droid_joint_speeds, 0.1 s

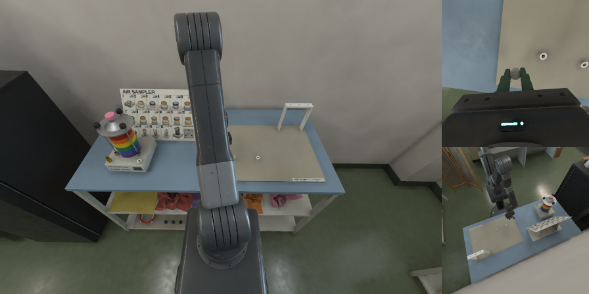R joints -11 51 103 -1 26 -4, 483 17 856, 0 -1 -100, 29 -96 1, 21. Torso joints 533. Base. Head 1 49. Camera -90 2 1571, 65 1 -76, 2 -100 0

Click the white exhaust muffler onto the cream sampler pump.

[-0.56, -0.06, -0.02, -0.06, 0.11, 0.67, 0.89, 0.000, 0.000, 0.000, 0.00, 0.00, 0.00]
